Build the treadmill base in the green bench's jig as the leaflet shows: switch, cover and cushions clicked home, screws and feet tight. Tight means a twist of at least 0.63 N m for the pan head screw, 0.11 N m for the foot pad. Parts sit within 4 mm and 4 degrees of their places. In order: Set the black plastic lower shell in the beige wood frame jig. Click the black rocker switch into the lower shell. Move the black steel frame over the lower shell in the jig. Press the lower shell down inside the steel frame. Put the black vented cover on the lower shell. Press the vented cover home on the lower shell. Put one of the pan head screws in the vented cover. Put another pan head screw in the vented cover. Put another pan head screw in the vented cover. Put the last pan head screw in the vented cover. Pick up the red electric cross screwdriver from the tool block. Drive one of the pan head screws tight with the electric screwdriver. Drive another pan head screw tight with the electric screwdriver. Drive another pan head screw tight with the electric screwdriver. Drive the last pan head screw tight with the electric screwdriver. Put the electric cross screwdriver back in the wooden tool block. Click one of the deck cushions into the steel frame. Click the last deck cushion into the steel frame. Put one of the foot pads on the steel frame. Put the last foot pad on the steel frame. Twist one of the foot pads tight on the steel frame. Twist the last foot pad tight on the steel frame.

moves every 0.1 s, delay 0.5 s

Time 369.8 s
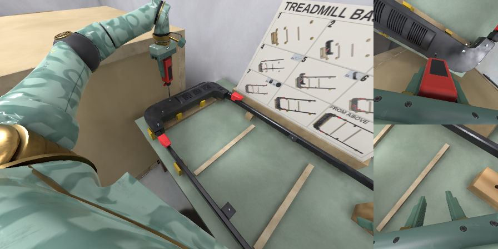C550 R616604254502587550600499497040e608571156 L475578392500600501442500418042e428535337 E532550

L491489471500511500500
L488490461499515500500
L486497455499517500500e464506486
L487505456499517500500
L490509466499513501500
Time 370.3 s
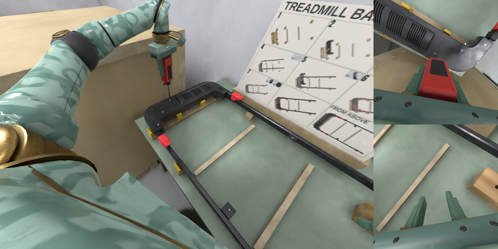C550 R616604254502587550600499497040e608571155 L475577391500600501441500419042e428534337 E532550

L494507478499508500500
L497504489499504500500
L499501495
hold
hold
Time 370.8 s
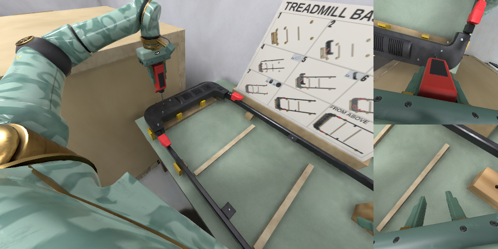C550 R617604254502587550600499497040e608571155 L468576370500600501421500439042e411536331 E532550

hold
L500501500
L500504500
L500507500
L500508499
L500508499
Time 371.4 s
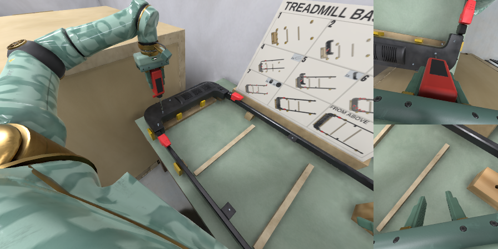C550 R616604254502587550600499497040e608571155 L467578366499600500418500443042e407537329 E532550

L500509500
L500510501
hold
L499509500
L499510500
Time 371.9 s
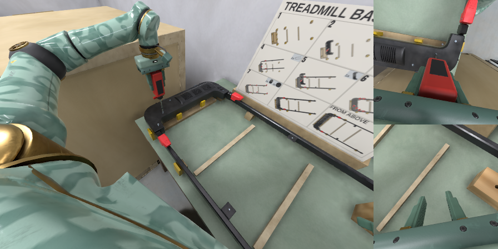C550 R616604254502587550600499497040e608571156 L467580366499600501418500443042e407538329 E532550

hold
hold
hold
hold
L501510500
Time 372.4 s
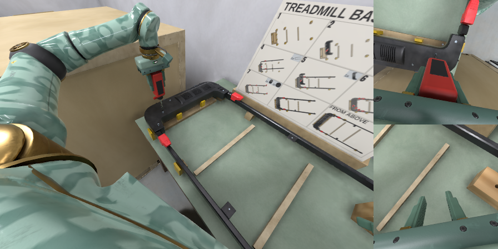C550 R617604254502587550600499497040e608571156 L467580366500600501419500441042e407538330 E532550

hold
L501510500
hold
L500510500
hold
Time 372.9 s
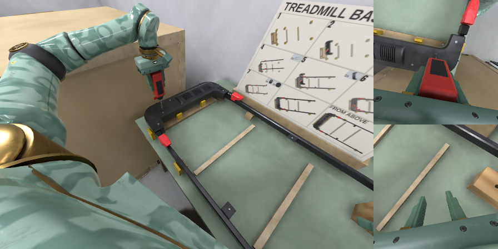C550 R617604254502587550600499497040e608571156 L467580366500600501419501441042e407538329 E532550

hold
L501510500
hold
L501510500
hold
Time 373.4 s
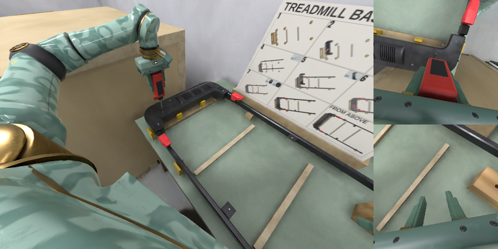C550 R617604254502587550600499497040e608571156 L467581366500600501419501441042e407539329 E532550

L500510500
hold
hold
L501510500
hold
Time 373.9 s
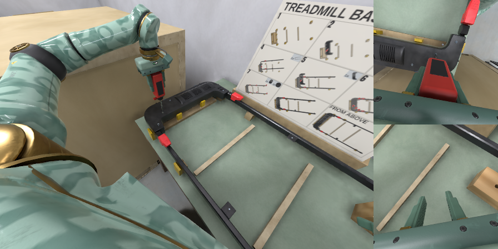C550 R617604254502587550600499497040e608571156 L467581366500600501419500441042e407539329 E532550

L501510500
hold
hold
hold
L501510500
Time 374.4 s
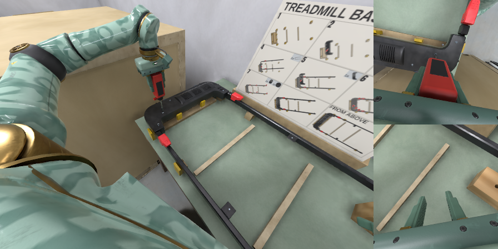C550 R617604254502587550600499497040e608571156 L467581366500600501419501441042e407539329 E532550

hold
hold
hold
hold
hold
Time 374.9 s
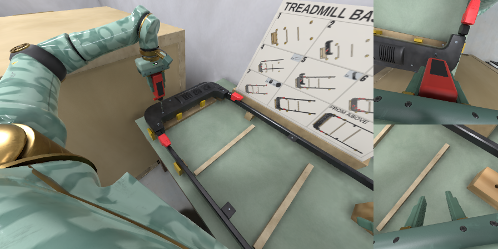C550 R617604254502587550600499497040e608571156 L467582366500600501419500441042e407539329 E532550

hold
L500504500
L500500500
L500498500499502500500
L500497500500500500500
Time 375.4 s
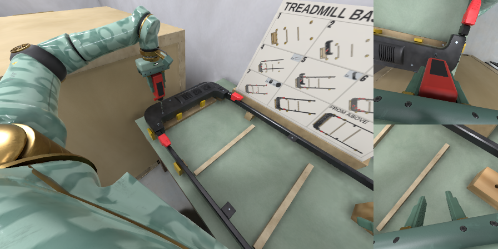C550 R616604254502587550600499497040e608571156 L467582366500600501420500440042e407539329 E532550

L500494500500499500500
L500491500
L500487499
L500488499
L500493499
L500497500
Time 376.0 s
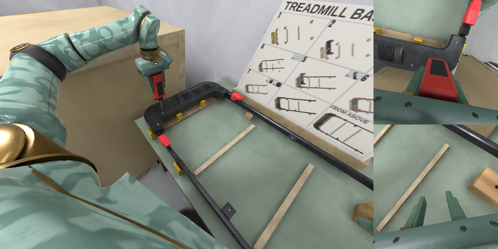C550 R616604254502587550600499497040e608571155 L467582366499600500421500439042e407539329 E532550

hold
hold
L499499493500502500500
L498499486500503500500
L496499476500505500500
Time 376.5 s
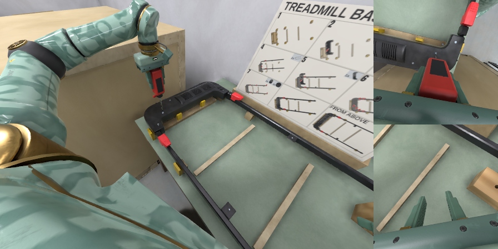C550 R616604254502587550600499497040e608571155 L467578366499600500421500439042e407537329 E532550

L495499468500507500500
L494500463500509500500
L494499463499509500500
L496499472499507500500
L498499482499504500500
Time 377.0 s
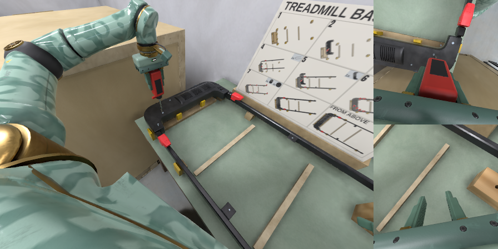C550 R616604254502587550600499497040e608571155 L467578362499600501419500441042e406537328 E532550

L499499491
L499499495500501500500
hold
L500499499
hold
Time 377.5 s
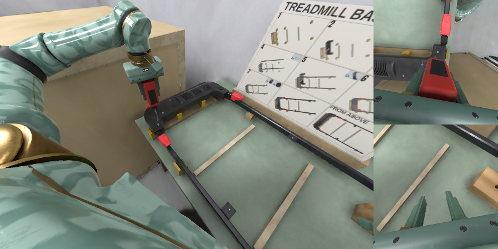C550 R617604254502587550600499497040e608571156 L464578346500600501412500453042e398538323 E532550

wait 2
L500501499
L501504499
L501507500
L500508500
L500507500
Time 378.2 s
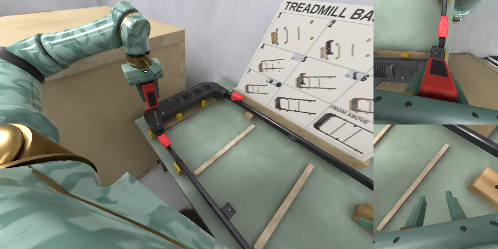C550 R616604254502587550600499497040e608571155 L464578345500600501411500454042e397538322 E532550

L500509500
L500510500
hold
L499509501
hold
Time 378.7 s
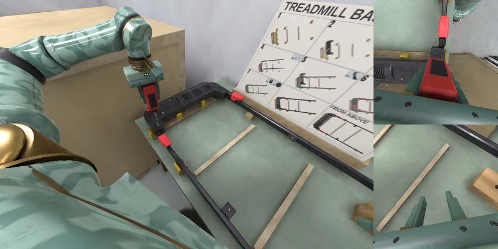C550 R616604254502587550600499497040e608571156 L465580345499600501411500454042e398538323 E532550

hold
hold
L500510500
hold
hold
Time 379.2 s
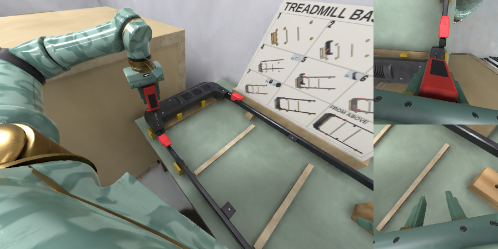C550 R617604254502587550600499497040e608571156 L465580345500600501412500452042e397539323 E532550

hold
hold
L500510500
hold
hold
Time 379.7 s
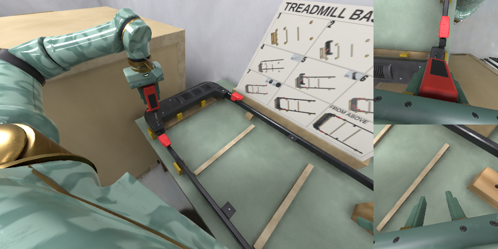C550 R617604254502587550600499497040e608571156 L464581345500600501412500452042e397539323 E532550

hold
hold
L500510500
hold
hold
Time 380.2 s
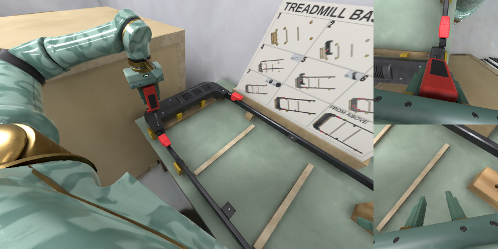C550 R616604254502587550600499497040e608571156 L464581345500600501412500452042e397539323 E532550

hold
hold
L501510500
hold
hold
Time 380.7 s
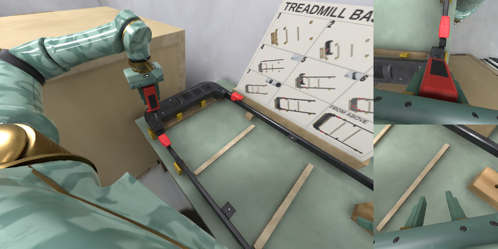C550 R616604254502587550600499497040e608571156 L464581345500600501412500452042e397539323 E532550

L500510500
hold
hold
hold
hold
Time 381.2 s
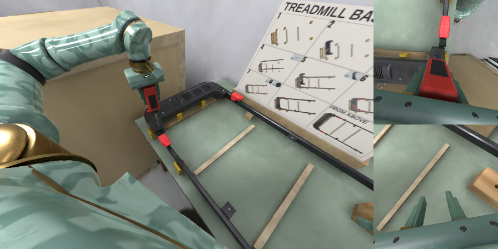C550 R617604254502587550600499497040e608571156 L465581345500600501413500452042e397539323 E532550

hold
hold
hold
hold
hold
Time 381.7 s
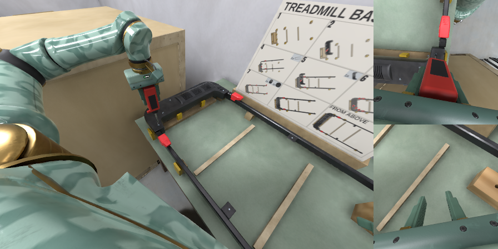C550 R616604254502587550600499497040e608571156 L464582345500600501413500452042e397539323 E532550

hold
L500503500
L500500500
L500498500500502500500
L500497499500500500500
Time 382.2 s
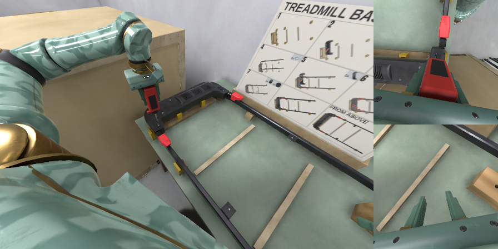C550 R616604254502587550600499497040e608571156 L464582345500600501413500451042e397539323 E532550

L500494499500499500500
L500490499
L500487499
L500487499
hold
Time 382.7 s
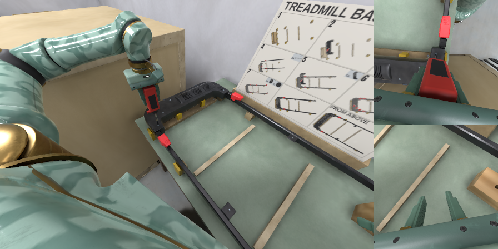C550 R616604253502587550600499497040e608571155 L464582345500600500413500450042e397539322 E532550

L500497500
hold
hold
L504499502500498500500
L508499506500494500500
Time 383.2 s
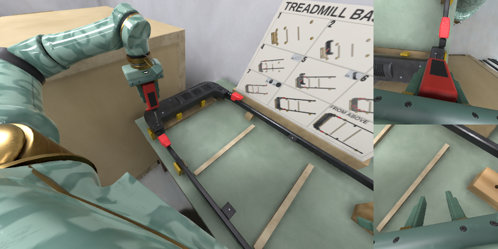C550 R616604254502587550600499497040e608571156 L464578345500600500414500450042e398538323 E532550

L514499511500489500500
L518499515501486500500
L520500517501484500500
L520501516500484500500
L515502512500487499500
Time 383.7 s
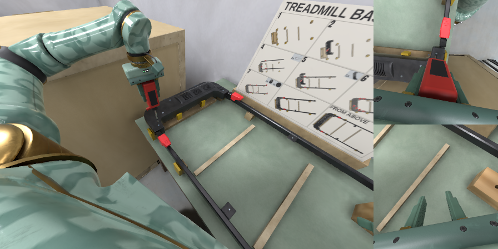C550 R617604254502587550600499497040e608571156 L466577345500600500415500448042e398538323 E532550

L509502507501491499500
L504501503
L501499501500499500500
hold
hold
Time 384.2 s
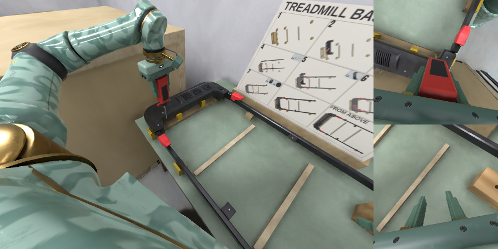C550 R616604254502587550600499497040e608571155 L475578353499600500431499428042e408538329 E532550

hold
B500500496
B500500489
B500500480
B500500471
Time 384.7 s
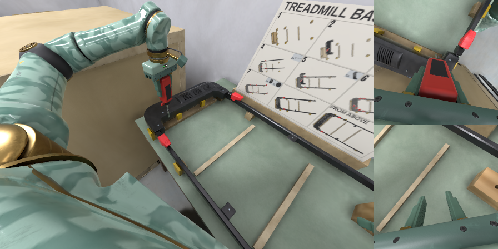C550 R616604254502587550600499497040e608571155 L476579355500600500435500424042e410539331 E532550

B500501463
B500501455
B500501447
B500500441
B501501435
B501501429
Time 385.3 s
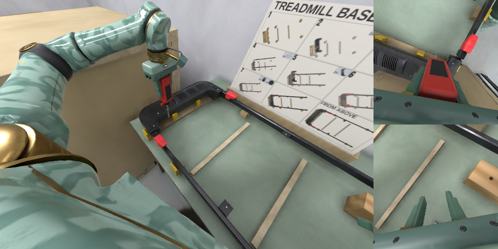C550 R616604254502587550600499497040e608571155 L476579355500600500435500424042e410539331 E532550

B500501423
B500501420
B500501417
B501501415
B501501414
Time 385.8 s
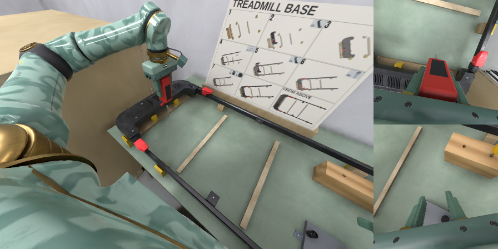C550 R616604254502587550600499497040e608571156 L476579355500600500435500424042e410539331 E532550

B500501413
B500501414
B500501415
B501501417
B501501420
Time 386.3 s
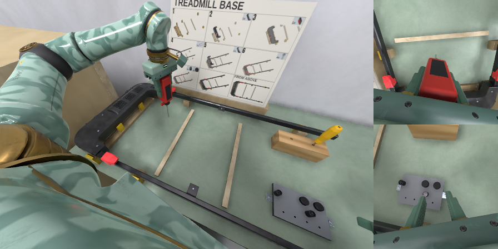C550 R616604254502587550600499497040e608571155 L476579355500600500435500424042e410539331 E532550

B500501425
B500500430
B500500435
B500501441
B500501449
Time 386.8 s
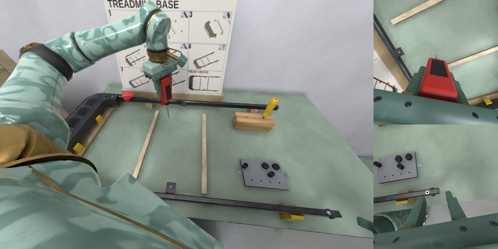C550 R616604254502587550600499497040e608571155 L476579355500600500435500424042e410539331 E532550

B501500456
B501500464
B500501472
B500500481
B500500489
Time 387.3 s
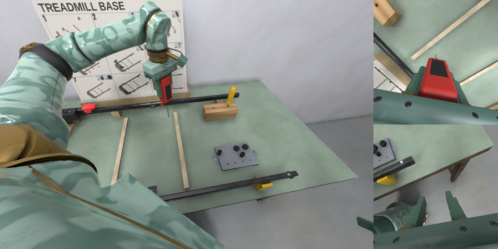C550 R616604254502587550600499497040e607571155 L476579355499600500435500424042e410539331 E532550

hold
hold
hold
hold
hold
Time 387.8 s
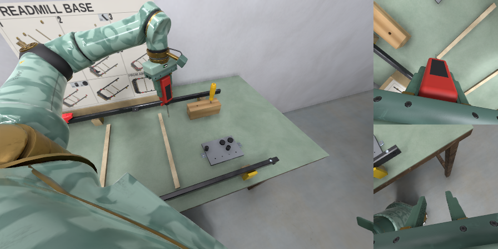C550 R616604254502587550600499497040e608571155 L476579355499600500435500424042e410539331 E532550

L503499502500498500500
L506499505500494500500
L512499510500489500500
L517498515500486500500
L521498518500483500500
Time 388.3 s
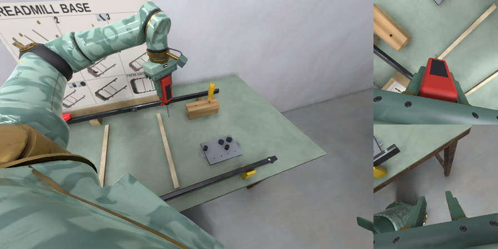C550 R616604254502587550600499497040e608571155 L476579355500600500435500424042e410539331 E532550

L523499520500482500500
L523499520501481500500
L523499520501481500500
L523498520501481500500
L524498521501481500500
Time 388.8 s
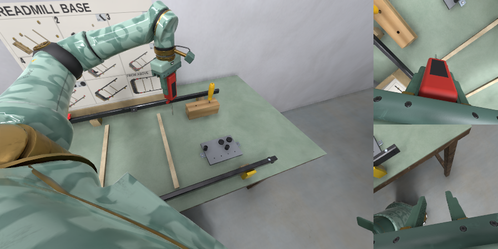C550 R616604254502587550600499497040e608571155 L481579359499600500446499416042e416539333 E532550

L524498521501480500500
L523499521501480500500
L523500520501481500500
L523502520501481500500
L521504519501482499500
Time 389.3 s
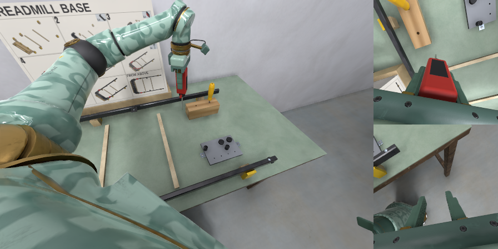C550 R616604254502587550600499497040e608571155 L494579370499600499480499402042e431539338 E532550

L518506517501484499500
L513506512501488500500
L508504507501492500500
L504501503501496500500
L502499501
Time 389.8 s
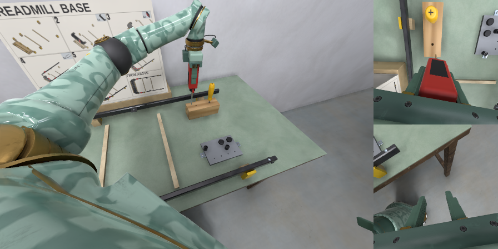C550 R616604254502587550600499497040e608571155 L506580381498600499515499401042e448538340 E532550

hold
hold
L499499500
hold
L499498500500499500500
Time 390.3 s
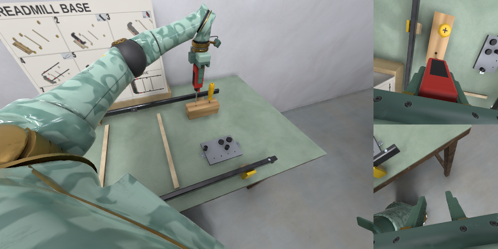C550 R616604254502587550600499497040e608571155 L512583386499600499531500405042e459539339 E532550

hold
L500499499
L500502499
L500505498
L500508498
L500511499
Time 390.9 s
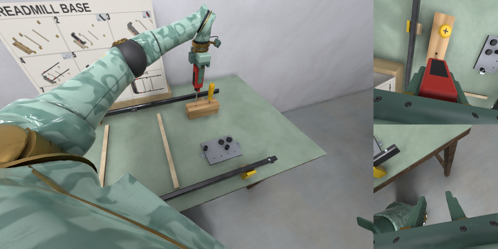C550 R616604254502587550600499497040e608571155 L512583386499600499531500405042e460539338 E532550

L500514499
L500516499
L499523499
L499529500
L499528499
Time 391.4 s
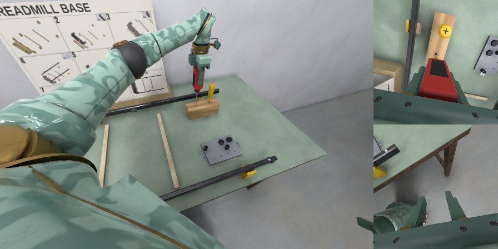C550 R616604254502587550600499497040e608571155 L512585386499600500532500405042e459540339 E532550

L500520499
L500509499
hold
hold
hold
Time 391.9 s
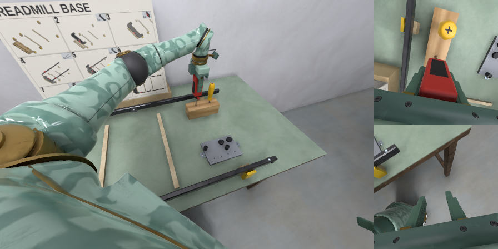C550 R616604254502587550600499497040e608571155 L512595386499600499532500405042e459547338 E532550

hold
L500499500500500500524
hold
hold
hold
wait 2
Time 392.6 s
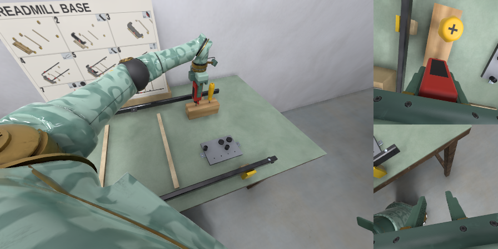C550 R616604254502587550600499497040e608571155 L512603386499600500532500405042e459550338 E532550

hold
hold
hold
hold
hold
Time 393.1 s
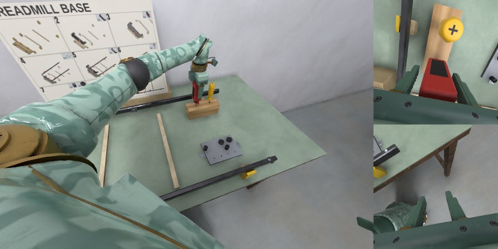C550 R616604254502587550600499497040e608571155 L512602386499600500532500405066e459550338 E532550

L499489499
L499477499
L500464500
L501458500
L501460500
L500468498
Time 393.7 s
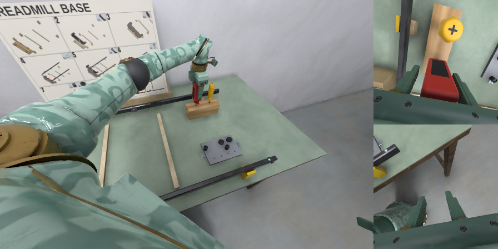C550 R616604254502587550600499497040e608571155 L512602386499600500532500405066e459550338 E532550

L499479492500502499500
L500486483500503497500
L501488470500505494500
L501488457500507492500
L500491447500509491500
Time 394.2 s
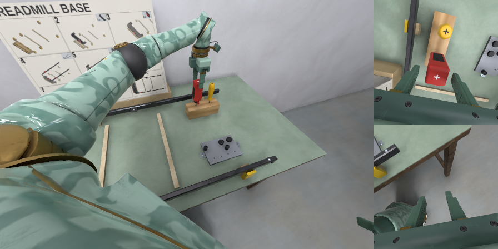C550 R616604254502587550600499497040e608571156 L512586386499600500532500405066e459540339 E532550

L501496442500510490472
L502505443499510490500e470527496
L502514448499509490470
L502527457499509489500
L502539464499510489500
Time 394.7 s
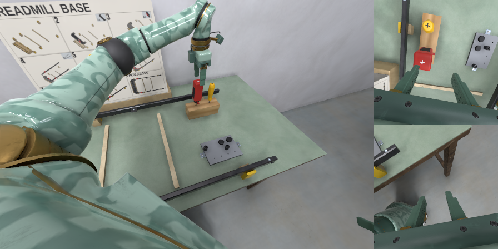C550 R616604254502587550600499497040e608571155 L513577375506600500525499403066e448539340 E532550

L502548469499510489500
L502552471500510490500
L502553472500509489500
L502551473500509489500
L501549474500509490500
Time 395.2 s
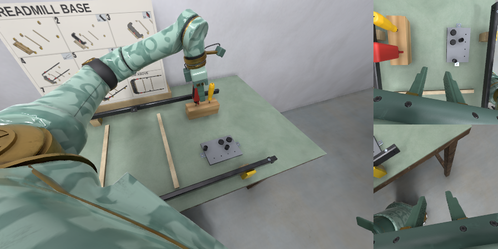C550 R616604254502587550600499497040e608571156 L513582348524597499508497400034e433552338 E532550

L501546476500509491500e483529478
L501535481500506492500
L501523487500504495500
L500511494501502497500
hold
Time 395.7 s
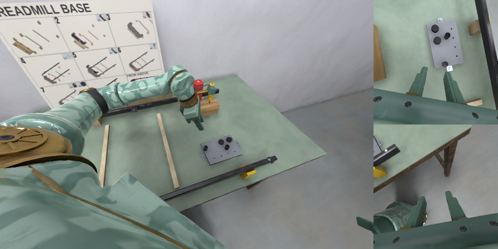C550 R617604254502587550600499497040e608571156 L515608333541591493490497401034e422571329 E532550

L500500499500500500500
L500499500
hold
L500500500
L502503499
